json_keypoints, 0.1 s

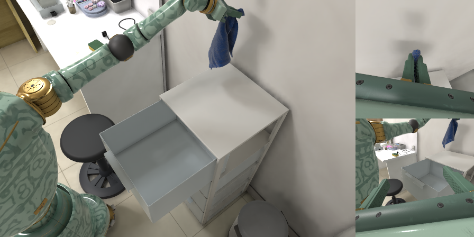R 449 -51 1057, -34 94 -8, 91 35 22, 110. L 556 806 1197, 68 59 -45, 65 -76 0, 5. Camera 716 -85 1738, -24 55 -80, 91 41 0
{"right": {"points": [489.6, -163.7, 1066.9, 389.7, -74.0, 1042.8, 508.0, -28.6, 1071.7]}, "left": {"points": [475.4, 735.2, 1250.6, 564.5, 796.2, 1196.9, 548.3, 814.9, 1197.0]}}

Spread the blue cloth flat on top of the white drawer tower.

{"right": {"points": [489.8, -163.7, 1066.8, 389.9, -73.9, 1042.7, 508.2, -28.5, 1071.6]}, "left": {"points": [484.3, 725.2, 1246.9, 564.7, 795.9, 1191.6, 548.3, 811.1, 1191.6]}}
